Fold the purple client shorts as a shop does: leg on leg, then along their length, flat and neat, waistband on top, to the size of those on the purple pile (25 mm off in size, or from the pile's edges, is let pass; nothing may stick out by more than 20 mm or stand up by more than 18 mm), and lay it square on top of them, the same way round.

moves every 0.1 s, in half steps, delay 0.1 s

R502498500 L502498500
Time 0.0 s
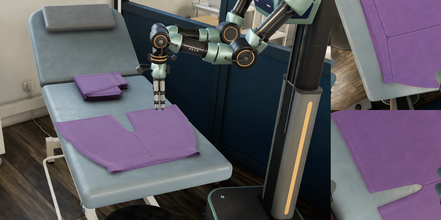C526 R501682696500600500514500401126t500425646i512574647m488574647e579624712 L502665608500600500486500599126t500575645i512426647m488426647e580618616

B500499503
B500495510
B501490520
B502484530
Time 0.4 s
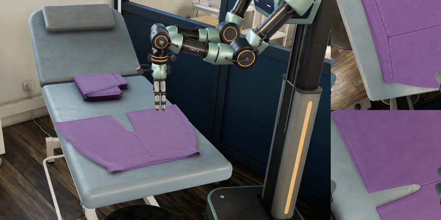C526 R500682695500600500516500401126t500425646i512574647m488574647e579624712 L503665607500600500484500599126t500575645i512426647m488426647e581618616

B503480541
B503475550
B503471557
B504468565
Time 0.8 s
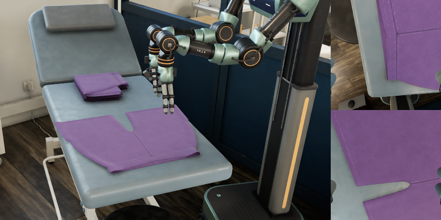C526 R496682687500600500528500404126t500425646i512574647m488574647e573624713 L509665600500600500472500596126t500575645i512426647m488426647e585618618

B505465572
B506462579
B506460581
B507459584
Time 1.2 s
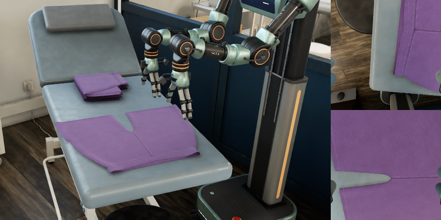C526 R492682671500600500547500412126t500425646i512574647m488574647e562624713 L523665589500600500453500588126t500575645i512426647m488426647e593618622

B507457586
B507458585
B506458585
B506459584
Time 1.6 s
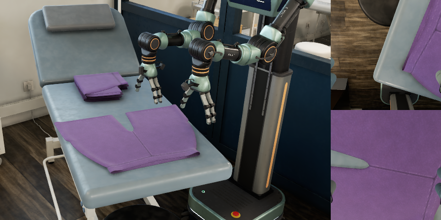C526 R491682653500600500567500425126t500425646i512574647m488574647e549624710 L541664581500600500433500575126t500575645i512426647m488426647e601618630

B506461580
B506464574
B505467568
B504470561
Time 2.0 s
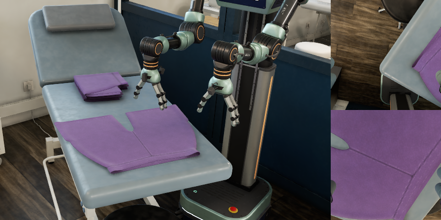C526 R494682637500600500581500442126t500425646i512574647m488574647e538624705 L559664577500600500419500558126t500575645i512426647m488426647e607618638

B503475552
B502479543
B502483535
B501488524
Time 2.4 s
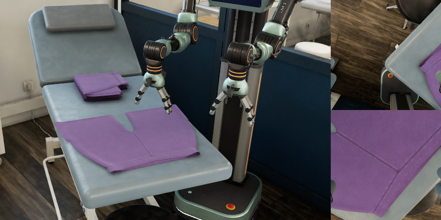C526 R498682627500600500589500454126t500425646i512574647m488574647e531624700 L570665577500600500411500546126t500575645i512426647m488426647e610618645

B501493514
hold
hold
hold
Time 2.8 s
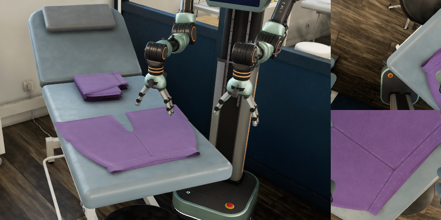C526 R499682624500600500590500457126t500425646i512574647m488574647e529624698 L573665577500600500410500543126t500575645i512426647m488426647e610618647

hold
hold
hold
R476486513500516500500t500507500i500493500m500493500 L506488494500510500500t500492500i500508500m500508500
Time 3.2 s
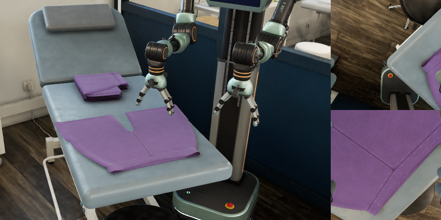C526 R500682624500600500590500457126t500425646i512574647m488574647e529624698 L573665577500600500410500543126t500575645i512426647m488426647e610618646

R451472523500532500500t500512500i500488500m500488500 L514480484500522500500t500488500i500512500m500512500
R437464528500540500500t500511500i500489500m500489500 L518474480500528500500t500489500i500511500m500511500
R437466528500540500500t500509499i500490499m500490499 L518476482500528500500t500491500i500511500m500511500
R437466528500540500500t500507500i500489500m500489500 L516476482500526500500t500493500i500511500m500511500
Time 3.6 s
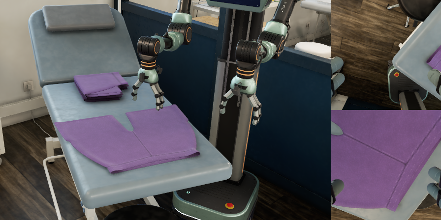C526 R490677628500600500579500439108t500437646i512562647m488562647e524625700 L576661573500600500417500555108t500563646i512438647m488438647e611617644

R437466530500540500500t500506500i500489500m500489500 L518474480500526500500t500494500i500511500m500511500
R439466531500540500500t500506500i500488500m500488500 L518474480500526500500t500494500i500511500m500511500
R437466528500540500500t500507500i500489500m500489500 L518476480500528500500t500494500i500511500m500511500
R439466527500538500500t500507500i500489500m500489500 L518476480500528500500t500493500i500511500m500511500
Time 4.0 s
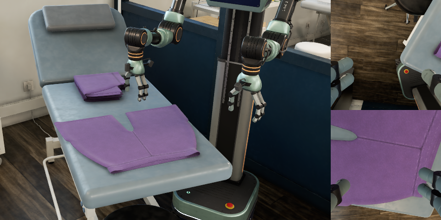C526 R477670634500600500559500419086t500445646i512548647m488548647e513625704 L579656569500600500428500570087t500555646i512451647m488451647e613615640

R437466528500540500500t500508500i500488500m500488500 L518476480500528500500t500492500i500511500m500511500
R437466530500540500500t500508500i500488500m500488500 L518474480500526500500t500491500i500512500m500512500
R439466529500540500500t500509500i500488500m500488500 L518476482500526500500t500491500i500512500m500512500
R439466529500540500500t500509500i500495500m500495500 L518476482500528500500t500491500i500505500m500505500
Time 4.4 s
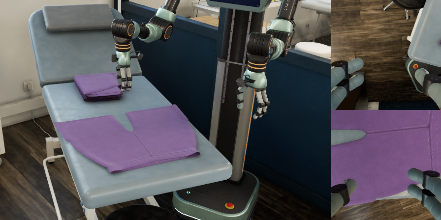C526 R464664639500600500534500406064t500454646i512534647m488534647e502622708 L583652565500600501443500582064t500546646i512465647m488465647e615612635

R439466529500540500500t500510500i500495500m500495500 L518474482498528500500t500491500i500505500m500505500
R439466531500538500500t500512500 L518474480498526500500t500489500
R439466531500540500500t500503499i500496499m500496499 L518476480500526500500t500497499i500504499m500504499
R439466529500540500500t500512497i500489497m500489497 L518476480500526500500t500487497i500512497m500512497
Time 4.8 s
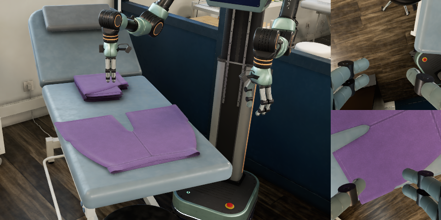C526 R451657645500600500507500400045t500466646i512529647m488529647e491618712 L586647561500600500460500592046t500534646i512471647m488471647e617610632

R437466528500540502500t500503500i500498500m500498500 L518476480500528500500t500497499i500502499m500502499
R439466529500538502500t500511498i500494499m500494499 L518474480500528500500t500489498i500506499m500506499
R441466529500538500500t500499501i500505501m500505501 L518474482500526500500t500501501i500495501m500495501
R441466529500540500500 L518476482500526500500
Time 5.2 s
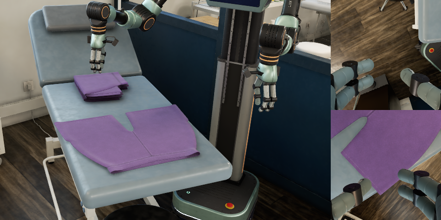C526 R439651650500600500479500402031t500474644i512523646m488523646e481612716 L589642556501600500479500598032t500526644i512477645m488477645e619606627

R439466529500540500500 L518476480500526500500i500495501m500495501
R441466529500540500500 L518476480500526500500
R441466529500540500500 L520474480500526500500
R439464531500540502500 L520476482500528500500
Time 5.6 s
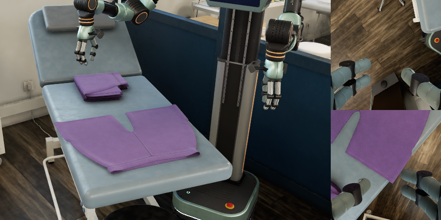C526 R426644656501600500452500412039t500471645i512527646m488527646e473606718 L593638552501600500497500600039t500529645i512473646m488473646e621602624

R439466529500538502500 L518476482500528500500
R439466529500540500500 L518476480500528500500
R441466529500540500500 L518474480500526500500
R441464529500540502500 L518476480500526502500
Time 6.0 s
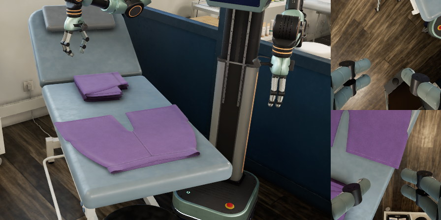C526 R413638662501600500429500429039t500471645i512527646m488527646e467598718 L596633548501600500517500599039t500529645i512472646m488472646e622598620

R441464529500540502500 L520474480500528502500
R443466529500538500500 L520476482498526500500
R447468527500536500500 L518476484498524500500
R466476519500524502500 L512486490500516500500
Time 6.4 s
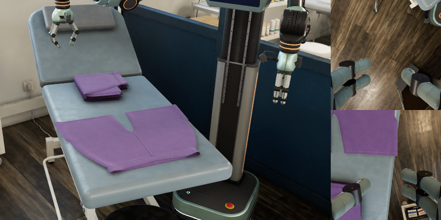C526 R400631667501600500413501451039t500471645i512527646m488527646e462590716 L599628543500600500535500594039t500529645i512472646m488472646e624593617

hold
R502498502
R504498502 L504498502
hold
hold
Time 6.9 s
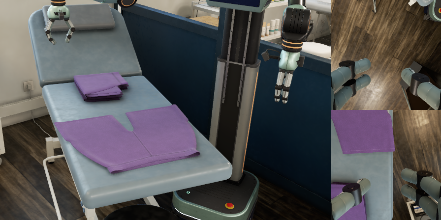C526 R397629669500600500409500458039t500471645i512527646m488527646e461586715 L600627542500600500540500592039t500529645i512472646m488472646e624592615

R506496502 L504498502
R506494502 L506496504
hold
hold
hold
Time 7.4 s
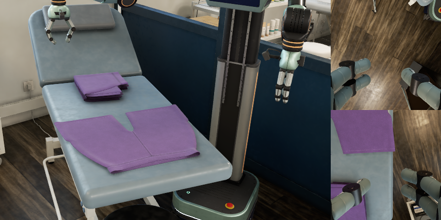C526 R397629669500600500409500458039t500471645i512527646m488527646e461586715 L601627542500600500540500592039t500529645i512472646m488472646e624592615

R504498502 L502500502
R504502502 L502504502
R504510502e500510494 L502510502e496508498
R504518502e500520494 L504518502e498518498
R504526502e500528494 L504526502e498526498
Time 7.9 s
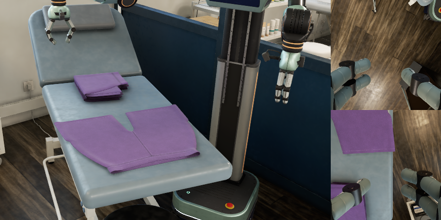C526 R397630669500600500409500458039t500471645i512527646m488527646e461587715 L601628542500600500540500592039t500529645i512472646m488472646e624593616

R504530502e500532494 L502532502e498530498
R504540502e500538494 L502542502e496536498
R504546502e502542494 L502548502e498540500
R504550502e502544494 L504550502e498542500
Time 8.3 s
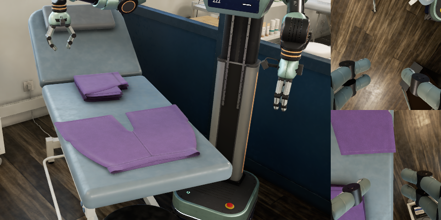C526 R397637669500600500409500458039t500471645i512527646m488527646e461594715 L601635542500600500540500592039t500529645i512472646m488472646e624600616

R504546502e502544494 L504546502e498542498
R504542502e500542494 L502544502e498540498
R502538502e500540494 L502540502e496538498
R502540502e500540494 L502542502e496538498
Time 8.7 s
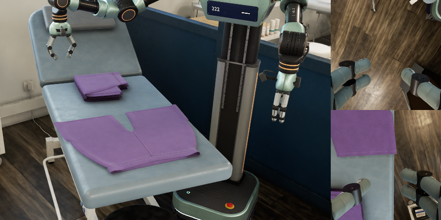C526 R398647669500600500409500458039t500471645i512527646m488527646e461604715 L601645542500600500540500592039t500529645i512472646m488472646e624609616

R504542502e500542494 L504542502e498540498
R504538502e500540494 L502540502e498538498
R504540502e500540494 L502542502e498538498
R504538502e500540494 L502540502e496538498
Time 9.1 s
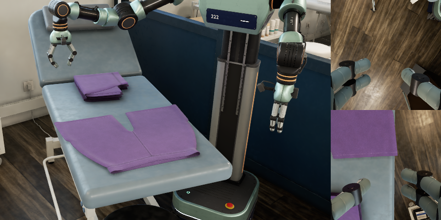C526 R397656669500600500409500458039t500471645i512527646m488527646e461612715 L601654543500600500540500592039t500529645i512472646m488472646e624618616

R504540502e500542494 L504540502e498538498
R502538502e500540494 L504538502e498538498
R502540502e500540494 L502540502e498538498
R504540502e500542494 L502542502e496538498
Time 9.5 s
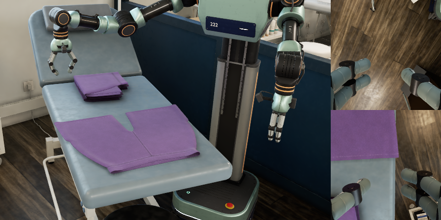C526 R397665669500600500409500458039t500471645i512527646m488527646e461621715 L601663543500600500540500592039t500529645i512472646m488472646e624627616

R504540502e500542494 L502542502e496538498
R504540502e500542494 L502540502e498540498
R502538502e500540494 L502538502e498538498
R502542502e500542494 L502542502e498540498
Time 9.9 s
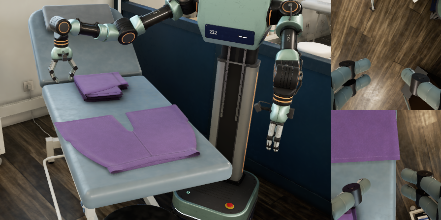C526 R398674669500600500409500458039t500471645i512527646m488527646e461630715 L601672543500600500540500592039t500529645i512472646m488472646e624635616

R502540502e500542494 L502542502e498540498
R504544502e500544494 L504546502e498542498
R504538500e500542494 L502542500e498540498
R504540502e500542494 L504542500e498540498
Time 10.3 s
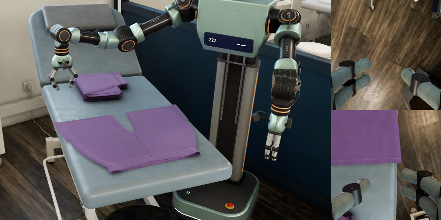C526 R397683669500600500409500458039t500471645i512527646m488527646e461639715 L601681543500600500540500592039t500529645i512472646m488472646e624644616

R504542502e500542494 L502542502e498542498
R502542502e500542494 L502542502e498540498
R502544502e500542494 L502544502e498542500
R504540500e500542494 L502542502e498540498
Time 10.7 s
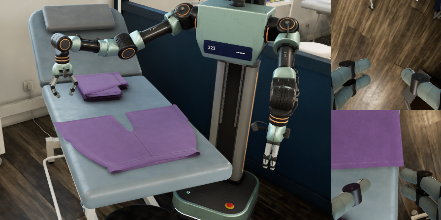C526 R397692669500600500409500458039t500471645i512527646m488527646e461648715 L601690543500600500540500592039t500529645i512472646m488472646e624654616

R504540500e500542494 L502542502e498540498
R504538502e500542494 L502540502e498540498
R502540502e500542494 L502542502e498540498
R502542502e500542494 L502542502e498540498
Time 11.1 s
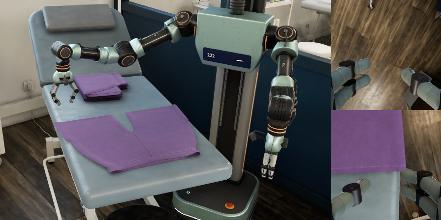C526 R398701669500600500409500458039t500471645i512527646m488527646e461657715 L601699543500600500540500592039t500529645i512472646m488472646e624663616

R502542502e500542494 L502542502e498540498
R504538502e500542496 L502540502e498540498
R504532502e500540494 L502534502e498538496
R502524502e498534494 L502524502e498532496
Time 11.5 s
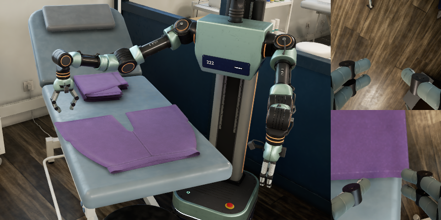C526 R398710669500600500409500458039t500471645i512527646m488527646e461666715 L601708543500600500540500592039t500529645i512472646m488472646e624671616

R502514502e500520494 L502514500e498520496
R502506502 L504508502
hold
hold
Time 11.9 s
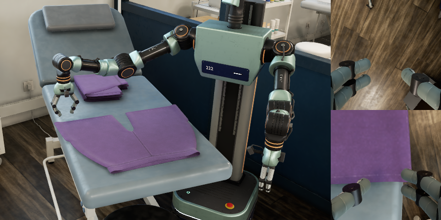C526 R398714669500600500409500458039t500471645i512527646m488527646e461671715 L601712542500600500540500592039t500529645i512472646m488472646e624677615

hold
hold
R502502500
R502506500
R502508500
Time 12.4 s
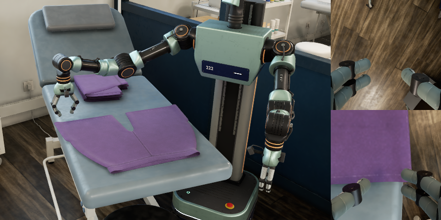C526 R397714669500600500409500458039t500471645i512527646m488527646e461671715 L601712543500600500540500592039t500529645i512472646m488472646e624677615

R502510502
R502510502
R502510502
R502510500
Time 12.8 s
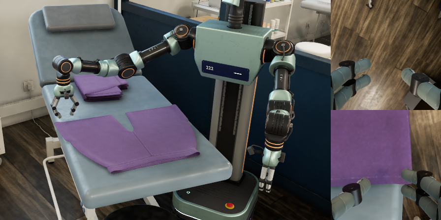C526 R397716669500600500409500458039t500471645i512527646m488527646e461672715 L601712543500600500540500592039t500529645i512472646m488472646e624677615

R502510500
R502510500
R502510502
R502510502
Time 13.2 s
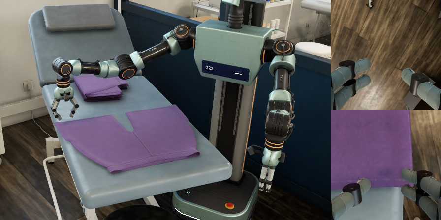C526 R397719669500600500409500458039t500471645i512527646m488527646e461672715 L601712543500600500540500592039t500529645i512472646m488472646e624677615

R502510502
R500510500
R500510500
R502508500
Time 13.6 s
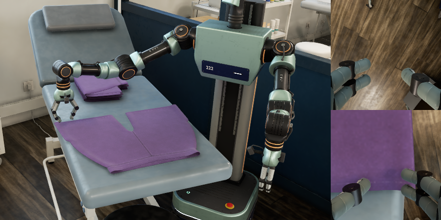C526 R397722669500600500409500458039t500471645i512527646m488527646e462673715 L601712543500600500540500592039t500529645i512472646m488472646e624677615

R502508502
R502510502
R500508502
R502506502
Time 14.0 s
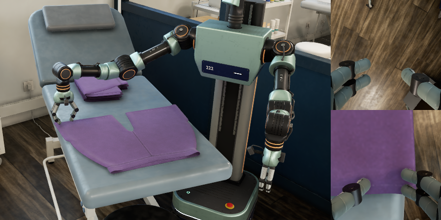C526 R397724668500600500409500458039t500471645i512527646m488527646e462673714 L601712543500600500540500592039t500529645i512472646m488472646e624677615

R502504502
R504506502
R502506500
R502504500
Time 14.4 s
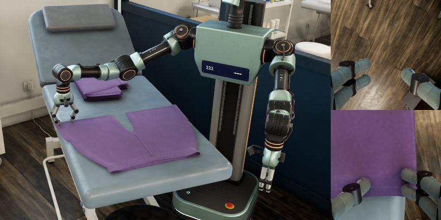C526 R397726669500600500409500458039t500471645i512527646m488527646e462673714 L601712543500600500540500592039t500529645i512472646m488472646e624677615

R502504500
R504504502
R504506502
R502504502
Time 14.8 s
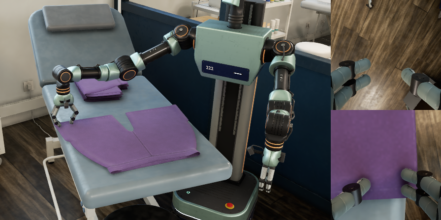C526 R397727668500600500409500458039t500471645i512527646m488527646e462674714 L601712543500600500540500592039t500529645i512472646m488472646e624677615

R502506502
R502498502
Ri500501501m500501501
hold
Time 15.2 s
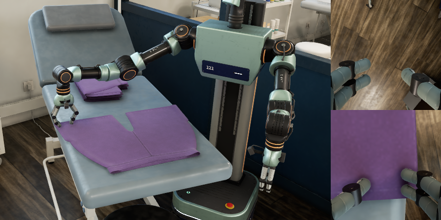C526 R397727668500600500409500458039t500471645i512527646m488527646e462673714 L601712543500600500540500592039t500529645i512472646m488472646e624677615

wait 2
Ri500501500m500501500
hold
R504502502
Ri500502500m500502500
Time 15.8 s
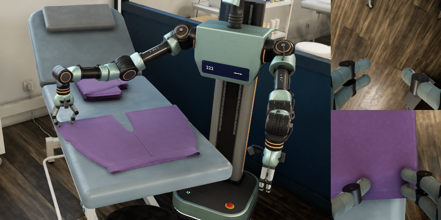C526 R397727668500600500409500458039t500471645i512527647m488527647e462674714 L601712543500600500540500592039t500529645i512472646m488472646e624677615

R502502502
R502504502
Rt500499501
hold
hold
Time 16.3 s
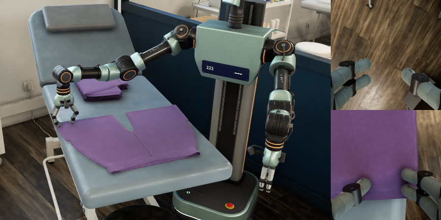C526 R397727669500600500409500458039t500472646i512528646m488528646e462674714 L601712543500600500540500592039t500529645i512472646m488472646e624677615

R502506500t500498501
Ri500501501
Rm500501501
Rt500498500
Ri500502501
Rt500505500i500495500m500496500
Rm500495500
R504504502i500495500m500495500
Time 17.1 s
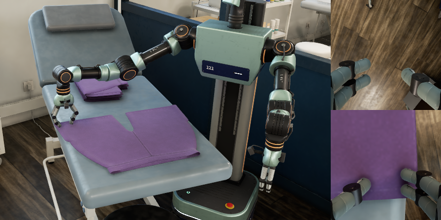C526 R396727668499600500409499458037t500472646i512526647m488526647e462673713 L601712543500600500540500592039t500529645i512472646m488472646e624677615

Rt500506500i500495500m500495500
R502506502t500506500i500495500m500495500
Rt500506500i500495500m500495500
Rt500506499i500495500m500495500
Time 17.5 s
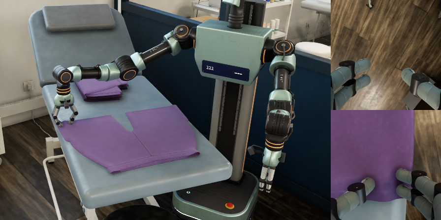C526 R397727668500600500409500458026t500478646i512520647m488520646e462674714 L601712543500600500540500592039t500529645i512472646m488472646e624677615

R500504502t500506499i500495500m500495500
Rt500506500i500495500m500495500
Ri500495500m500495500
R502504502t500505500i500495500m500496500
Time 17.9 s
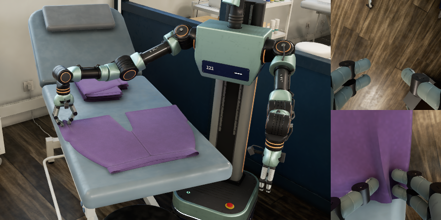C526 R397727668500600500409500458015t500483646i512515646m488515646e462673713 L601712543500600500540500592039t500529645i512472646m488472646e624677615

Rt500506500i500495500m500495500
Rt500506500i500495500m500495500
Rt500506500i500495500
Rt500500499i500495500m500495500
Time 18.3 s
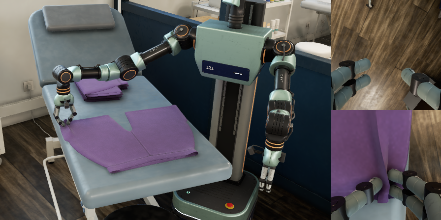C526 R397727669500600500409500458006t500487646i512510647m488510647e462673713 L601712543500600500540500592039t500529645i512472646m488472646e624677615

Ri500494500m500494500
Ri500494499
Ri500494499m500493499
Ri500494499m500493499
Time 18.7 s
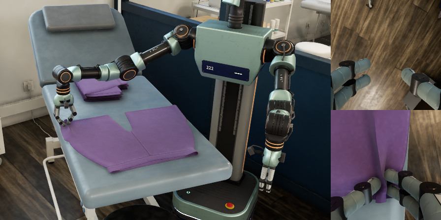C526 R396727668500600500409500458005t500485646i512505647m488507647e462673713 L601712543500600500540500592039t500529645i512472646m488472646e624677615

Rt500505498i500497498m500496498
Rt500518492i500488494m500487493
Rt500529485i500480489m500479488
Rt500533481i500477487m500475486
hold
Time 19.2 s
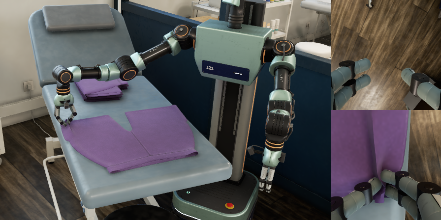C526 R397727668500600500409500458000t500486645i512501645m488505646e462673714 L601712543500600500540500592039t500529645i512472646m488472646e624677615

Rt500530482i500480488
R502504500
Rm500480488
hold
R502506502
hold
R502504502
hold
